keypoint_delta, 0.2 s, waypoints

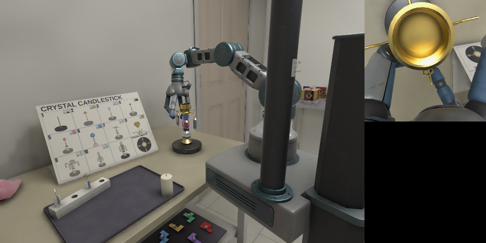R -34 264 1023, -4 98 -20, -98 0 20, 23, tips 0 -21 158, 116 0 145, 0 21 157, -119 0 142. Base. Camera 421, -1 28 96, 100 4 0

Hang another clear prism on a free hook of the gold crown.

R499500501505500500496500502t500498500i505500495m500503500r496500497 B500500500
